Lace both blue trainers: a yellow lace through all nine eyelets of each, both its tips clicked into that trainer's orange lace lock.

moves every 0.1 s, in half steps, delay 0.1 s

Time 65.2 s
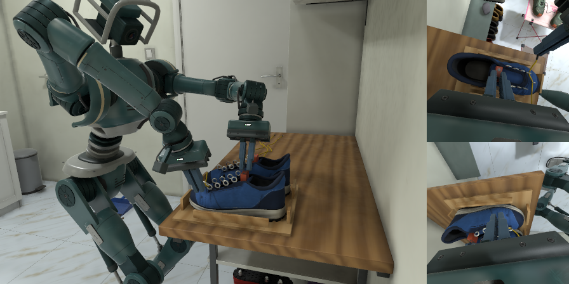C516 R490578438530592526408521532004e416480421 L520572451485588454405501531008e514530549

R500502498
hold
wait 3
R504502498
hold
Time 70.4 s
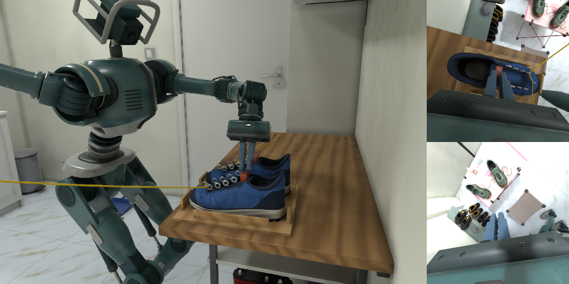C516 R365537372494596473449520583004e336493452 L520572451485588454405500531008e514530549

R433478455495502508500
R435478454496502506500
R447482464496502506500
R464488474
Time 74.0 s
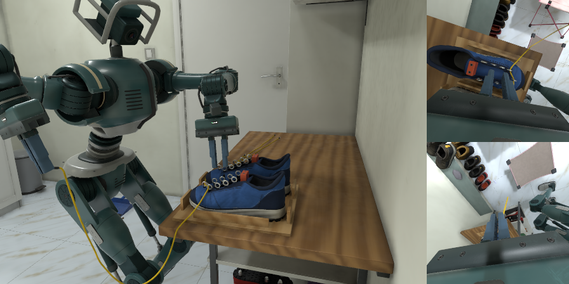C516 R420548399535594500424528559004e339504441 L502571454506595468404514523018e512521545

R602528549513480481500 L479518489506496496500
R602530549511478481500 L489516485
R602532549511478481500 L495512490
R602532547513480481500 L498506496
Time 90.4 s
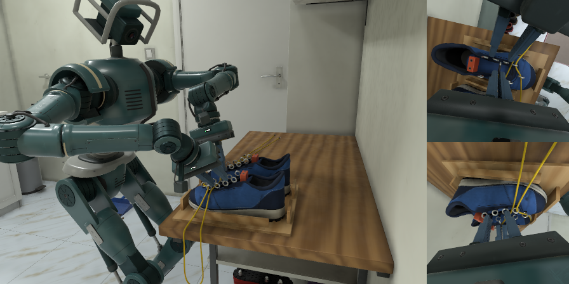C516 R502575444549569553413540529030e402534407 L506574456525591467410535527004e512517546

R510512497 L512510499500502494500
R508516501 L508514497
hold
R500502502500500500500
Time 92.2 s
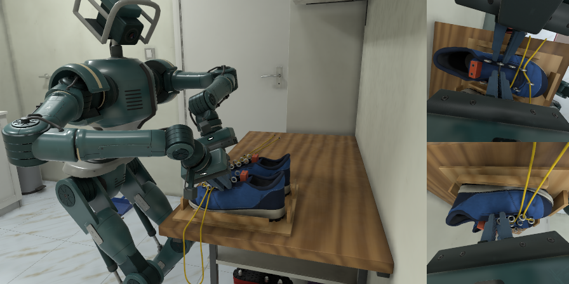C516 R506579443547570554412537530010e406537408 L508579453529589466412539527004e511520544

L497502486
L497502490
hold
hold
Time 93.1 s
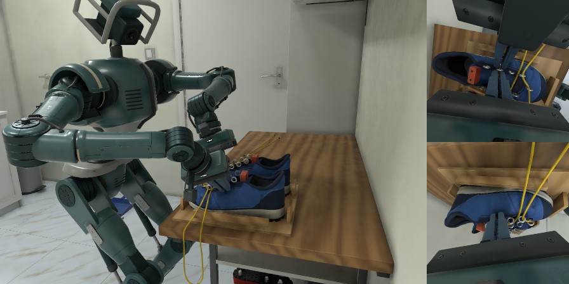C516 R506580444547570554412537529004e406537408 L508580451529589465412539527004e510521542

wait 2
L500500500500500500510
L500500500500500500505
R500500496496498500500
R497502490492494501500 L500500502
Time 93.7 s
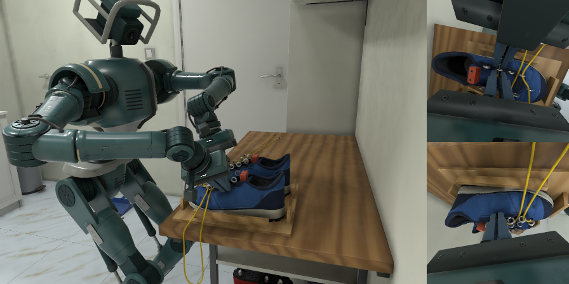C516 R506580444547570553412537529004e406537408 L508580451529589465412539527008e510521542

R499500484482488501500 L500500504498502500500
R501496480468482500500 L502498504496502502500
R502492478464480499500 L502498504492502503500
R504492476470482498500 L500498502492504503500
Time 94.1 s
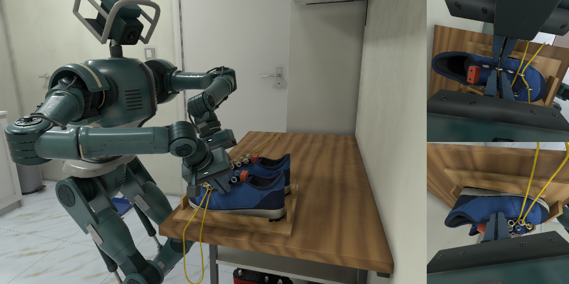C516 R506580440542579545410540514004e409535408 L508580452528589463412539527008e511521544

R502494476480488499500 L498496502494504502500
R499494480492498501500 L498490502
R495494482502506500500 L496486504
R491494485508512501500 L492482505502498500500
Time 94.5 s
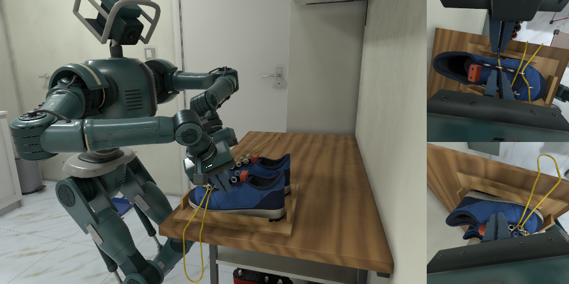C516 R506578436540583539409541504004e409533407 L507578452526588460412539527008e513521546

R491492487508510501500 L492480505504498498500
R493488486 L490478505504498498500
R495488488500506504500 L502478504502500506500
R494490494499512510500 L520480503497502518500
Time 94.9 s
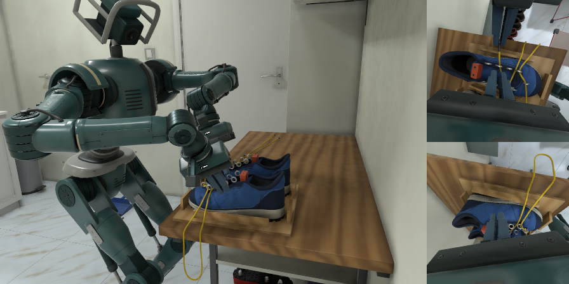C516 R504576433541582540409541511004e407533407 L506574453527588462412539527008e512518546

R490494499495516516500 L536484501494502528500
R490496499493518519500 L542484503494502534500
R490494499493520521500 L544482501493504537500
R488494499493520521500 L544482501493504537500
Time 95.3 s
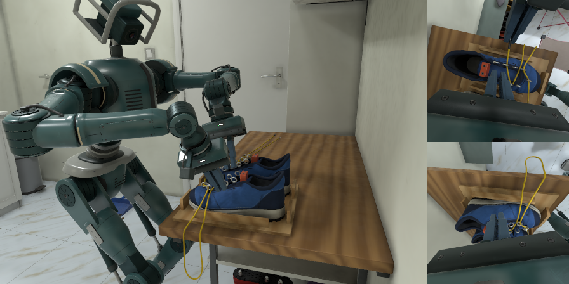C516 R502575432537587534407532519004e408531407 L512571454511591459407523527008e515521550

R490494499495518516500 L538488499492504531500
R492496499497512512500 L526498494493502521500
R496500500498506506500 L511512489497502512500
R498500500 L501522486
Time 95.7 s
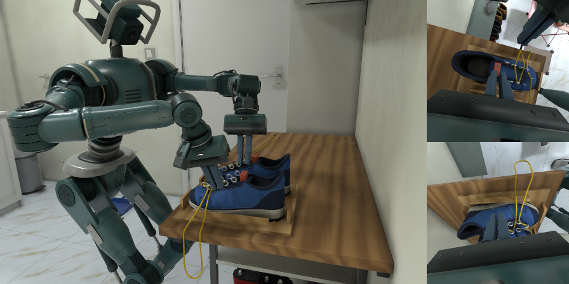C516 R500574432529592527407521530004e411529407 L519568453489589455404504529008e516526552

L497524488
R500500500500500500500 L498520494
L498512498
hold
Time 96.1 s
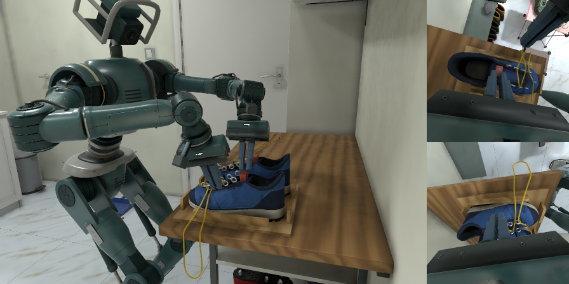C516 R500574432529592526407520531004e411529407 L519572451487588454405502530007e515528550

L500514498
hold
hold
R489496493498510502500
R477492488496520502500
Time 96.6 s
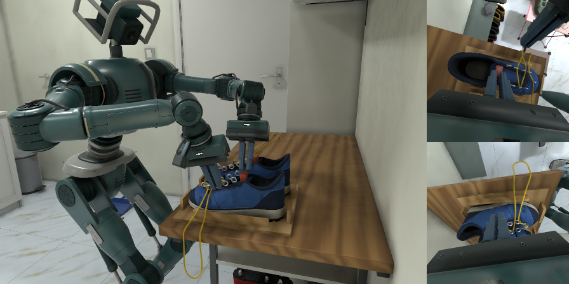C516 R500574432529592526407520531004e411529407 L519572451487588454405502530008e515528550

R467490482494528502500
R462488479494530504500e460480495
R460486477494532504500
R460486477494534504500
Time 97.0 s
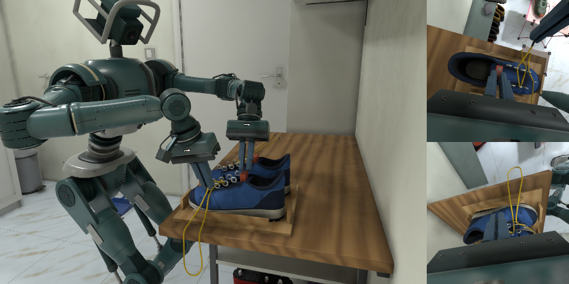C516 R492572429531594516415520548004e402526406 L520572451487588454405502530008e515528550

R458488475494534506500
R454486471494532506500
R445480460492530507500
R434476447490526507500
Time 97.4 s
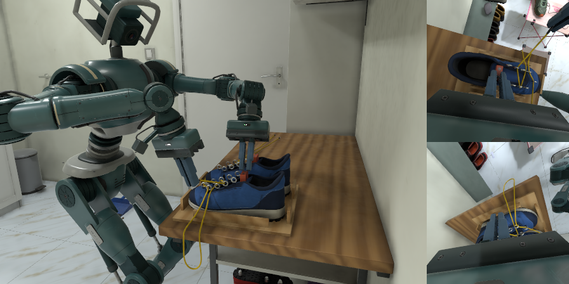C516 R483568424529595504428519567004e393524407 L520572451487588454405502530008e515528550

R428474439493518509500
R427474433493510511500
R429474433493504511500
R429472431493502509500
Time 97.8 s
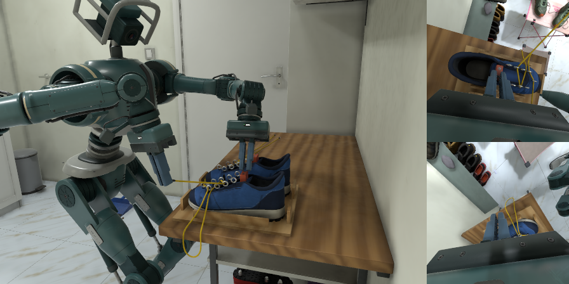C516 R470564413525597496435519573004e383523408 L520572451487588454405502530008e515528550

R429472431493502509500
R429474431493504509500
R429474431491504511500 L498510496
R429472433491502511500
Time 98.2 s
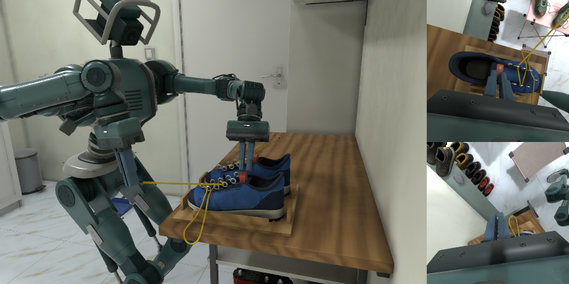C516 R454558400519598491435519574004e372522412 L520572451487588455405501530008e515528550

R429472433491502511500
R429472431493502509500
R429472431493504509500
R429472433493504509500
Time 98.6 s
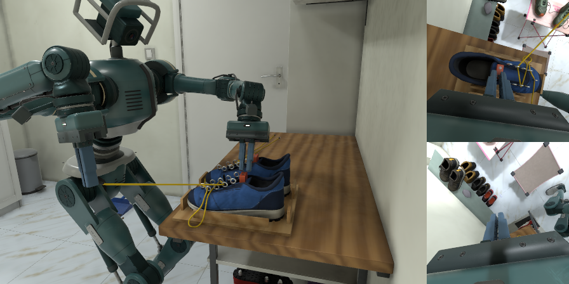C516 R439552386513598485435519573004e365522415 L520572451487588455405502530008e515528550

R429474433491502509500
R429474433493502509500
R429474433493502511500
R429472433493504511500
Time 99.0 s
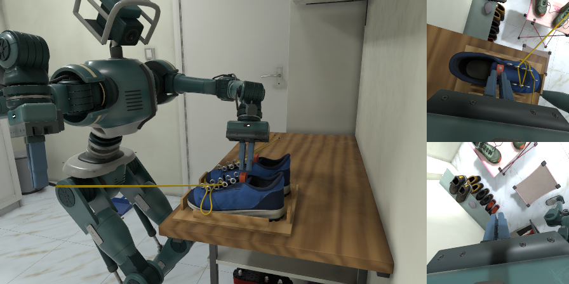C516 R424546372507598480435520573004e361521417 L520572451487588455405502530007e515528550

R431472433491504509500
R433474437493502509500
R448480450494502506500
R466488466496502504500e506506496 L498508496
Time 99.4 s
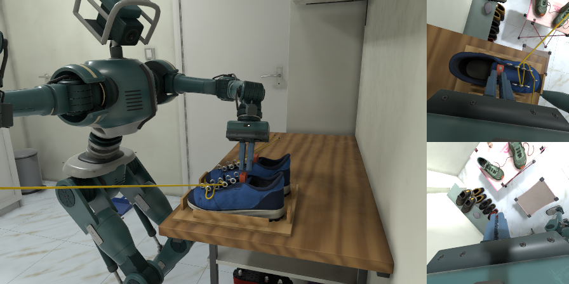C516 R409540359501597475435519573004e360521417 L520572451487588455405502530008e515528550

R485494483
R495498492498500502500
hold
R502502500
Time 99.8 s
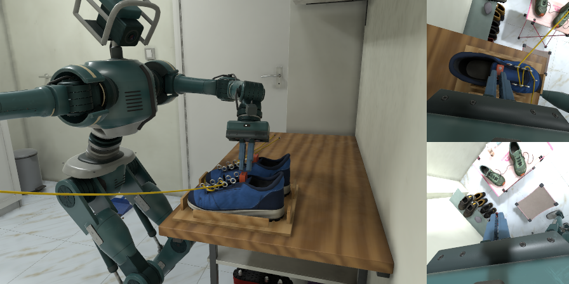C516 R404538354498596473435519574004e361522417 L520572451487588455405502530008e515529550

hold
hold
R498500496
R493498492
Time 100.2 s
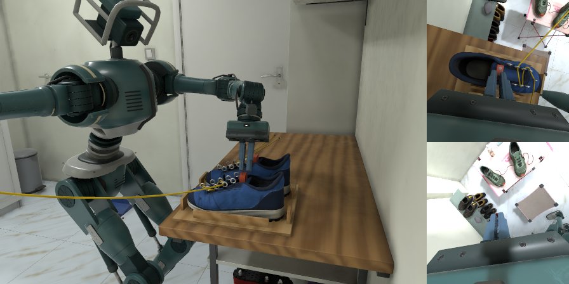C516 R404538355498596473435519573004e361522417 L520572451487588455405502530008e515529550

R493498490
R493498490
R491498491
R491498491
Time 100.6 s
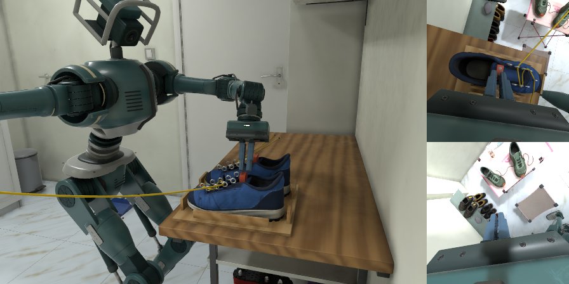C516 R403537353498596473435519573004e362521417 L520572451487588454405502530008e515529550

R491498491
R493498490
R493498490
R491498491
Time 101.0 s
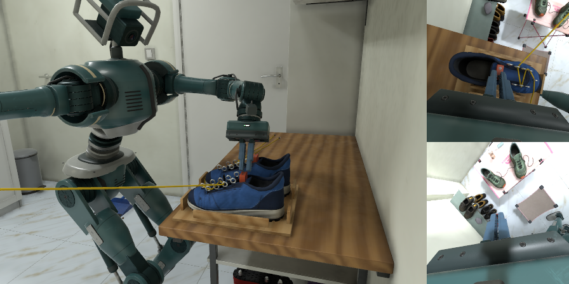C516 R401537351499596473435519573004e362521416 L520572451487588454405502530008e515529550

R502502502 L500500498
hold
R502502502500500500500
L500502500
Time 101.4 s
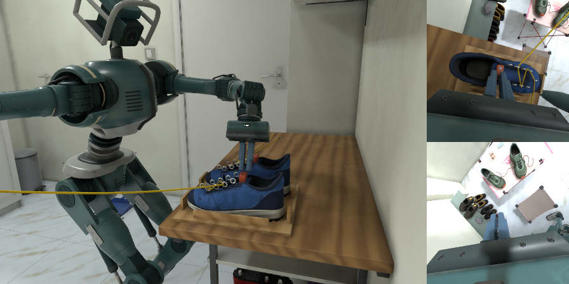C516 R401537351498596473435519573004e362521416 L520572451487588455405502530008e515528550

hold
hold
hold
hold
R504502504
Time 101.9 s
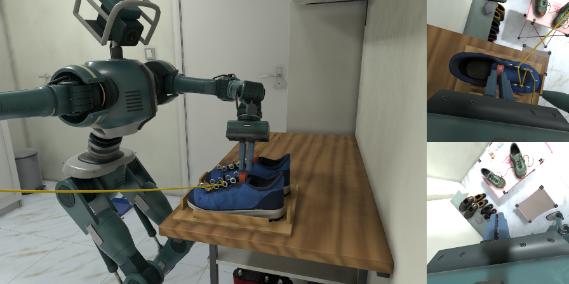C516 R401537351499596473435519573004e362521416 L520572451487588455405502530008e515528550

R521508519504496496500
R545512537505490492500
R568516553507484487500
R583520564509482485500 L500498500
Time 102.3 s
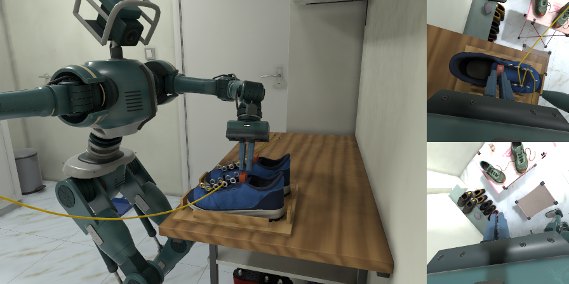C516 R410539358505597476431521570004e361521417 L520572451487588455405502530008e515529550

R589522570511482483500 L500482504
R591522574511482483500 L500466506500500500511
R589520574511482481500 L494468504500498498500
R589520574511482481500 L482480499501498492500
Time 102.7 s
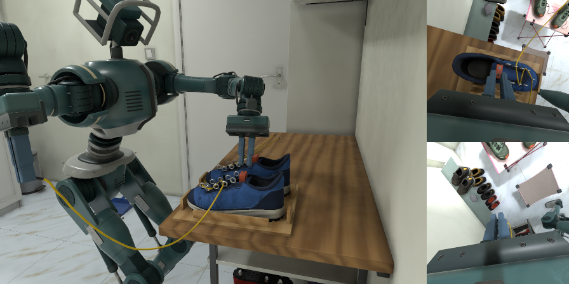C516 R428543373519597484426525562004e361521417 L519567452488588455404502529019e515526551

R591520574511480483500 L469494492501498486500
R591520574509480483500 L461502487501498484500
R591520572509480483500 L463510485501498484500
R589522570511480481500 L469512484501500488500
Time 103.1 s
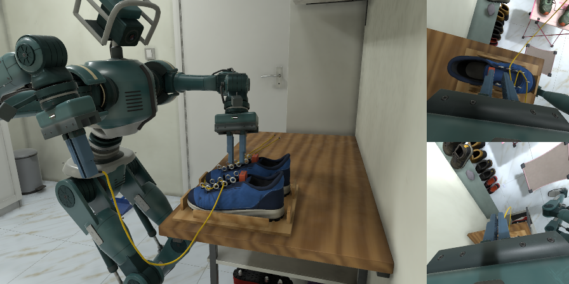C516 R448547388532595494421530553004e365522415 L512567450498589455405512528019e515523549

R591524570511480481500 L479516483500500494500
R593526568511480481500 L491516485
R593528568511480481500 L497512488
R591530566511480481500
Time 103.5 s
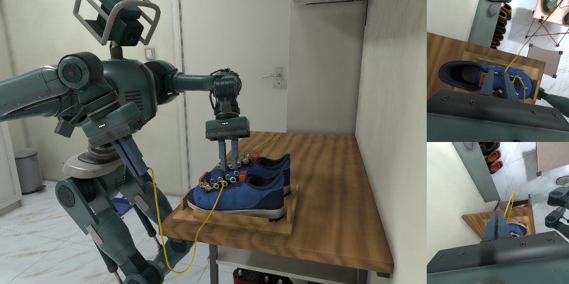C516 R467553402544590506418537544004e372523412 L509570447501589455405515528019e513524546

R591530566511478481500 L500500500
R593528564511478481500
R593528564511480481500
R591530564511480481500e561506488 Le502500500
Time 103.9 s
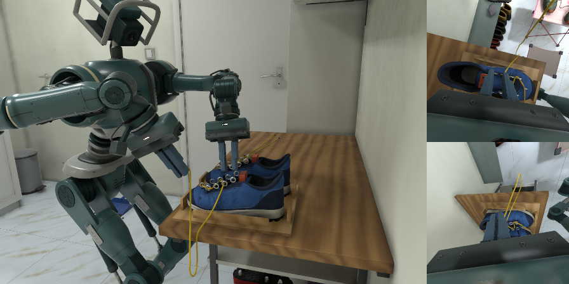C516 R484558413552583519417544536004e381525409 L509570447501589455405515528019e513524546

R587528564511480481500e561504490
R581526562509482483500
R561530562505488488500
R540528559
